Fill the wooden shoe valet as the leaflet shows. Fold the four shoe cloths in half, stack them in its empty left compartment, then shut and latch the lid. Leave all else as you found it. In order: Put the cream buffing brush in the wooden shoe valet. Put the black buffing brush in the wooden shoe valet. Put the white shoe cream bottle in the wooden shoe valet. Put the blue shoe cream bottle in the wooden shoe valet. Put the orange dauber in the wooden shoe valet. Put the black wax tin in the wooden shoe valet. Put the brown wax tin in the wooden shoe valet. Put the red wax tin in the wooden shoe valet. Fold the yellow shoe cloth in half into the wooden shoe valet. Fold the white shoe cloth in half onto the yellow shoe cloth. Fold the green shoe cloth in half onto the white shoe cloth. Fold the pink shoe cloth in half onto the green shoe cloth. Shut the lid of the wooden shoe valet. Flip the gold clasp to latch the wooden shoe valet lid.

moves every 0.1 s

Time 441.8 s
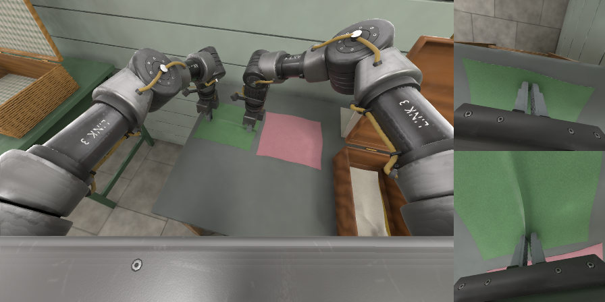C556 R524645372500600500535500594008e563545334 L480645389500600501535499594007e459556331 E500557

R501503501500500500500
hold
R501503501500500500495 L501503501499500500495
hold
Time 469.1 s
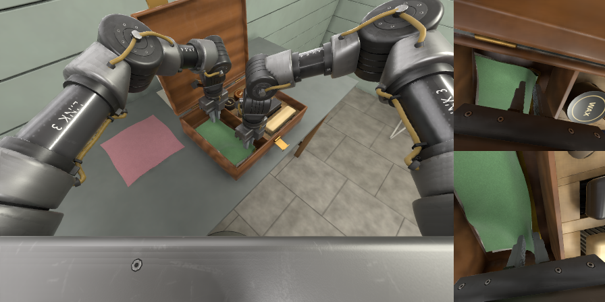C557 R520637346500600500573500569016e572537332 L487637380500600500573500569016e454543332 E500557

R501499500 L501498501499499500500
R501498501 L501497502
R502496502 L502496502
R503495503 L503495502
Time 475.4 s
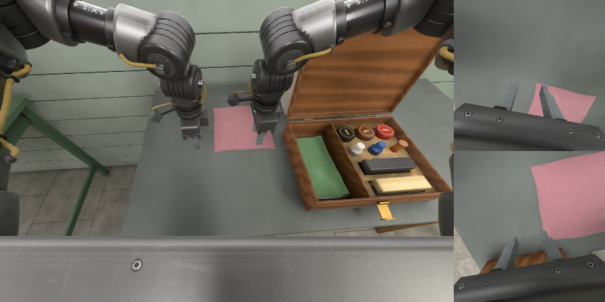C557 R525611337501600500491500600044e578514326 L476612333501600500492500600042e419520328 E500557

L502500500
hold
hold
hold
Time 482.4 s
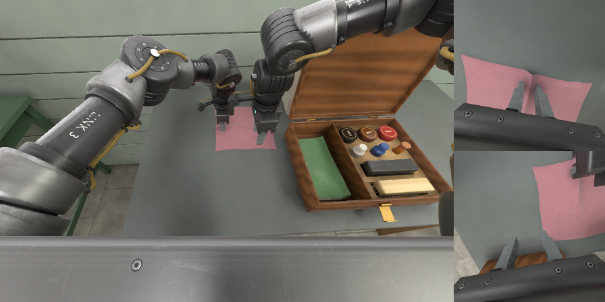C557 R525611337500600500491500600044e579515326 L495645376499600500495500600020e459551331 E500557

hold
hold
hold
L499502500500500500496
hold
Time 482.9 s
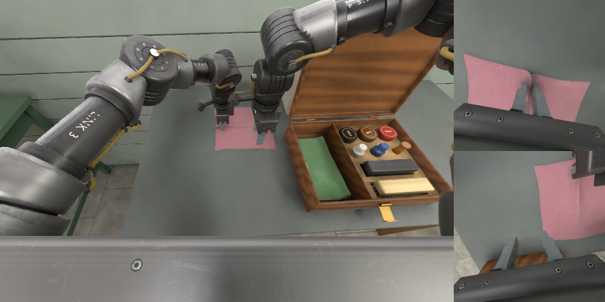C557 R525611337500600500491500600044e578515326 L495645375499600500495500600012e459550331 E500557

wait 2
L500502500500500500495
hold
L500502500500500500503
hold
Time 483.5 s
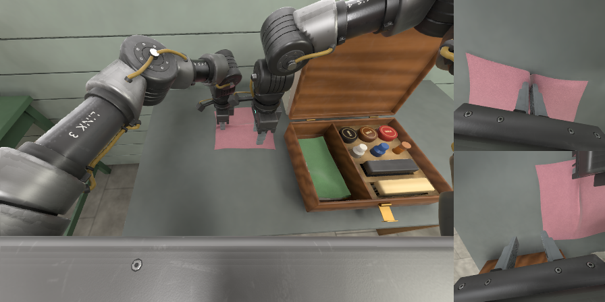C557 R525611337500600500491500600044e579515326 L495645376499600500495500600005e459550331 E500557

L499502500500500500495
hold
hold
hold
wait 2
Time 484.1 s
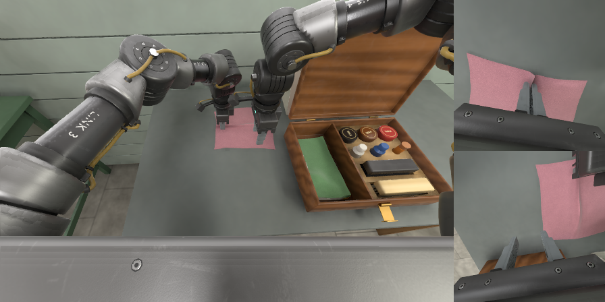C557 R525611337500600500491500600044e578515326 L495645375499600500495500600002e459550331 E500557

R500501502 L498500500
R500501505 L496499500
R500502507500501500500 L491498500
R500502509500501500503 L486497499
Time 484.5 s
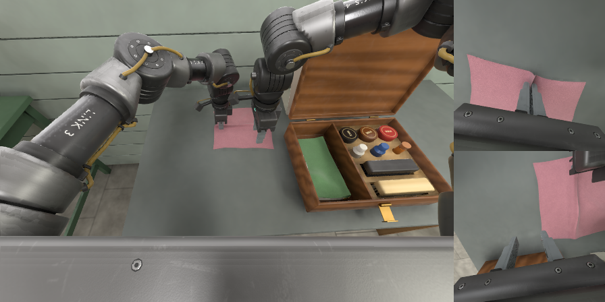C557 R525612339500600500492500600044e578515326 L492644375499600501495499600002e457550331 E500557

R500502510500502500500 L482498498
R500502510 L479499498
R500502510 L478500499
R500502510501501500500 L478500499
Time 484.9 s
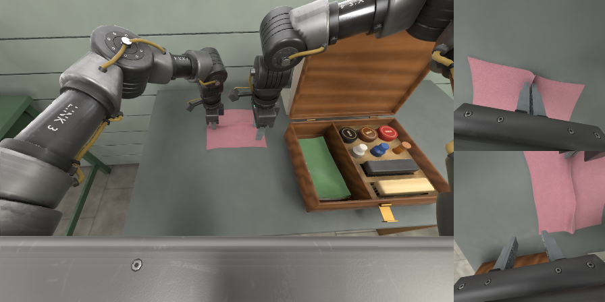C557 R525613343500600499493501600047e578516326 L484644375499600501495499600002e448547333 E500557

R500502510 L479500498
R500503510500501500500 L480500498
R500502508500501500500 L483500499
R500501506 L488500499
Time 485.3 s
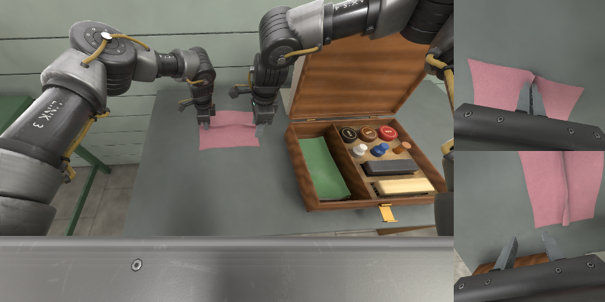C557 R525614347500600500495500600047e577518327 L477644374500600500495499600002e440546334 E500557

L494500499
hold
hold
R500500500
R500501501
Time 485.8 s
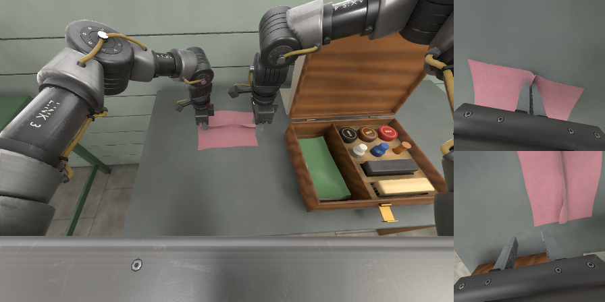C557 R525614347500600500495500600047e577518327 L476644374499600500495500600002e438546334 E500557

R500502507
R500504514
R500507524
R499509531
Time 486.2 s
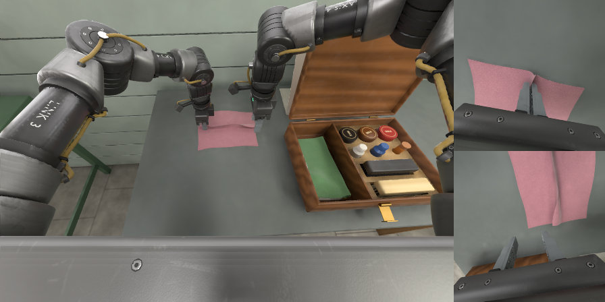C557 R525616355500600500495500600047e575520328 L476644374499600500495500600002e438546334 E500557

R499510534
R499510534e483509504
R499512534e480511504
R499514532
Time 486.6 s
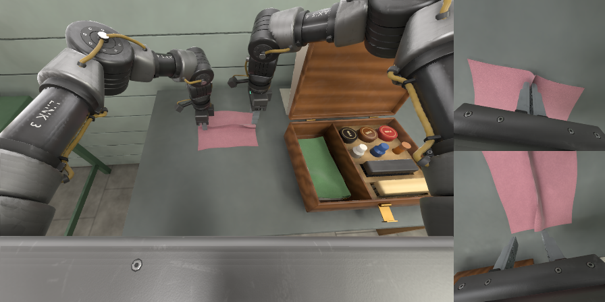C557 R525621369500600499495501600047e567524330 L476644374499600500495500600002e438546334 E500557

R499517525
R498520517
R497522510
R497522506
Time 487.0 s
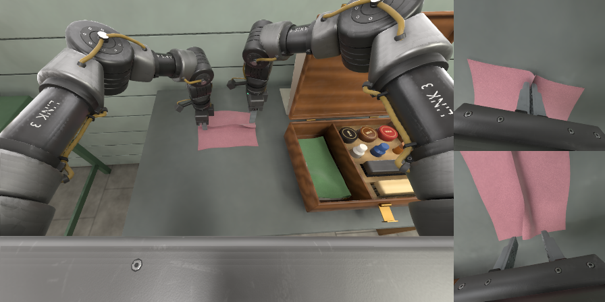C557 R524629375500600500495500600047e561532332 L476644374499600500495500600002e438546334 E500557

R498519504
R499514503
R499508501
hold
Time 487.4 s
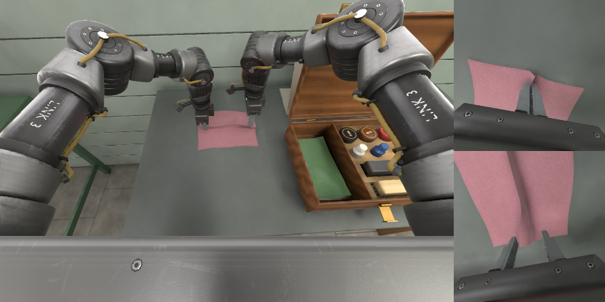C557 R523634376500600500495500600047e559537332 L476644374499600500495500600002e438546334 E500557

hold
hold
hold
R500502500500501500504
R500504499500502500510
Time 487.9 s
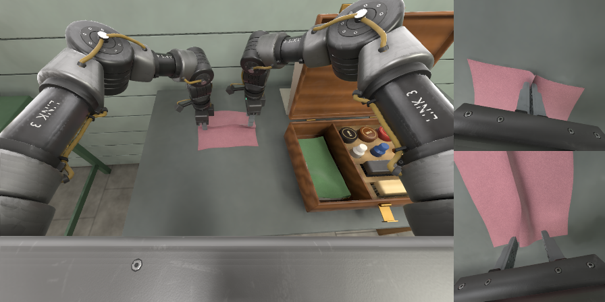C557 R523634376500600500495500600047e559537332 L476644374499600500495500600002e438546334 E500557

R499508497500502501500
R499510496500502501505
R499511496500502500500
R500510498500502500500
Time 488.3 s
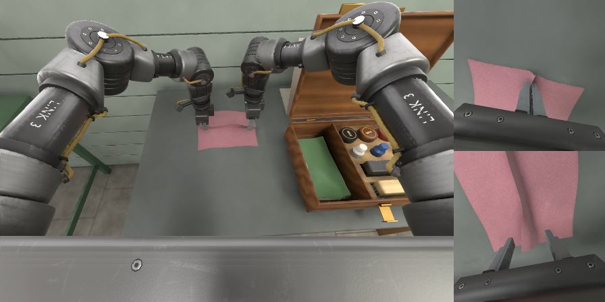C557 R523638375500600500498500600060e560540333 L476644374499600500495500600002e438546334 E500557

R500509499
R500509499
R500509499
R500509500
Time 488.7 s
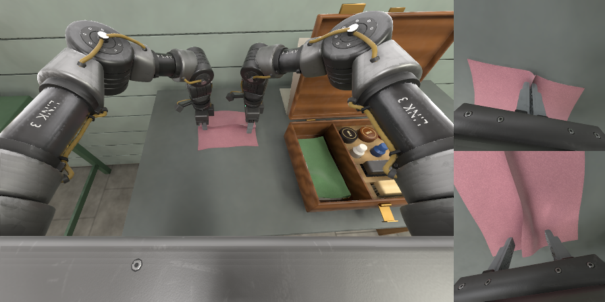C557 R523641374499600500499500600060e560543333 L476644374499600500495500600002e438546334 E500557

R500507500
R500505500
hold
R500501500
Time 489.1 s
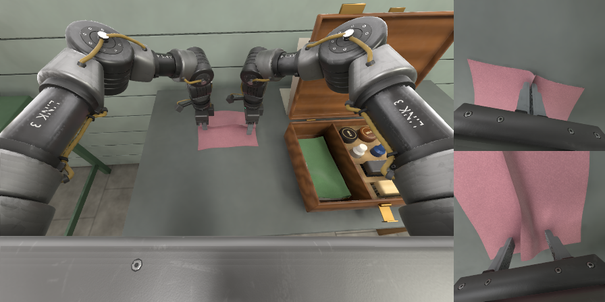C557 R523644374500600500499500600060e559545333 L476644374499600500495500600002e438546334 E500557

hold
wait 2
R500499500500500500492
hold
hold
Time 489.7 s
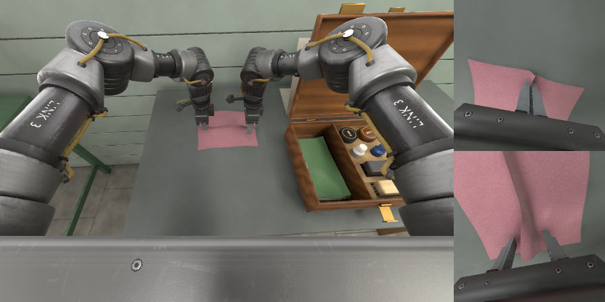C557 R523644374500600500499500600052e559545333 L476644374499600500495500600002e438546334 E500557

hold
R500500500500500500492
hold
hold
hold
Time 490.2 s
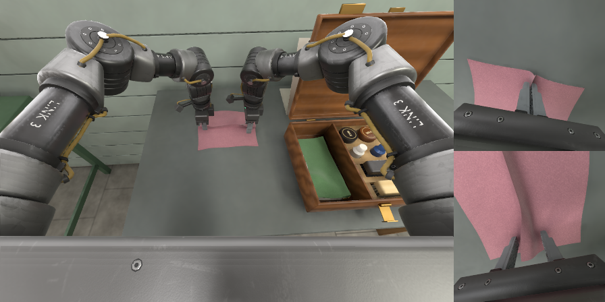C557 R523644375500600500499500600044e559545333 L476644374499600500495500600002e438546334 E500557

R500500500500500500493
hold
hold
hold
R500500499500500500490
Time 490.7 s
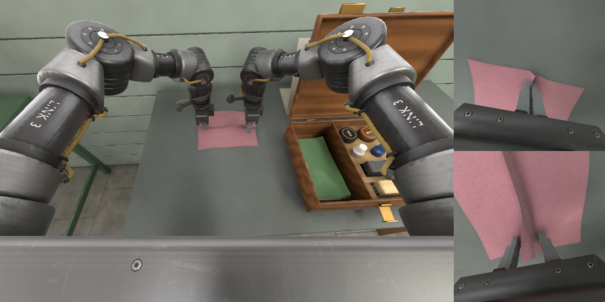C557 R523644375500600500499500600037e559545333 L476644374499600500495500600002e438546334 E500557

R500500499500500500490
R500500500500500500503
hold
R500500500500500500492
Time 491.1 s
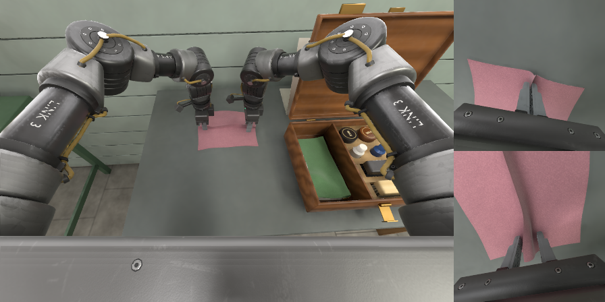C557 R523644375500600500499500600030e559545333 L476644374499600500495500600002e438546334 E500557

hold
hold
hold
hold
hold
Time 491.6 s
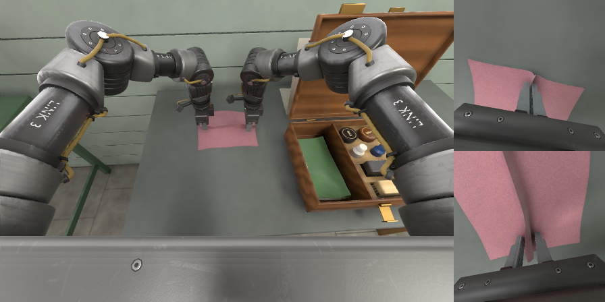C557 R523644374500600500499500600022e559545333 L476644374499600500495500600002e438546334 E500557

R500499500501500500495
hold
R500499500500500500500
hold
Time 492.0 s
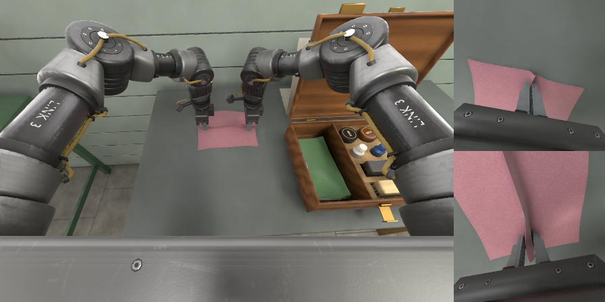C557 R523644375500600500499500600017e560544333 L476644374499600500495500600002e438546334 E500557

R500500499500500500494
R500501500500500500495
R500500500
hold
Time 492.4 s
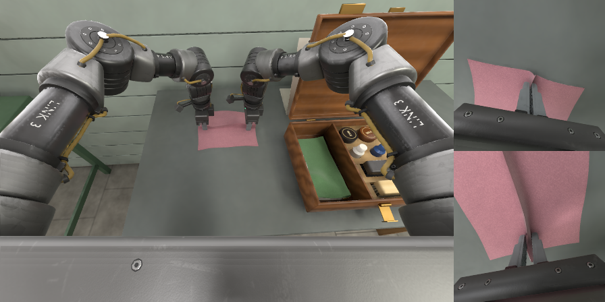C557 R523644374500600500499500600012e559545333 L476644374499600500495500600002e438546334 E500557

hold
hold
R500500500500500500495
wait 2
R500500500500500500504
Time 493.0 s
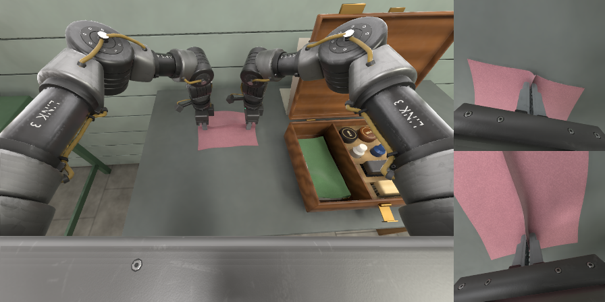C557 R523644375500600500499500600004e559545333 L476644374499600500495500600002e438546334 E500557

R500500500500500500495
hold
hold
hold
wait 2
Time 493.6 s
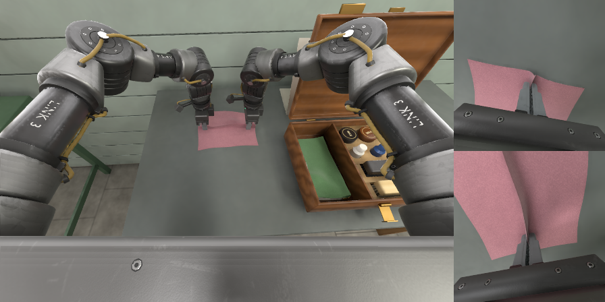C557 R523644375500600500499500600002e559545333 L476644374499600500495500600002e438546334 E500557

R500496500 L500496500500502499500
R500491500500500499500 L499491500499504499500
R500485499 L499486500
R500483499 L500483499500502500500
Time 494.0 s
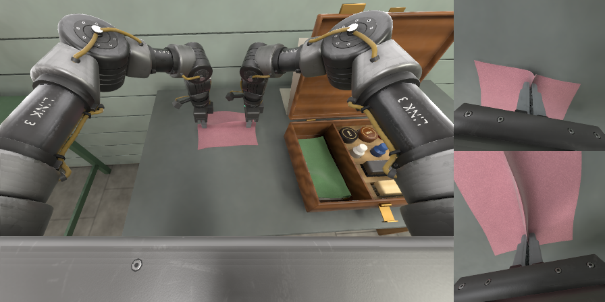C557 R523641374500600500499500600002e559542333 L475641374500600500499500600002e437544334 E500557

R500481500 L501481499
R500481500 L500480500
R500481499 L499481500
R500480499 L499481500
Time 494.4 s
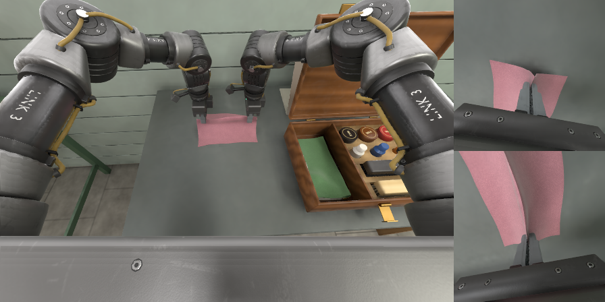C557 R523632374500600500499500600002e561537332 L475632374500600500500500600002e436538333 E500557

R500479500 L500479500
R500477500 L500477500
R500475499 L500475500
R500474500 L500474499
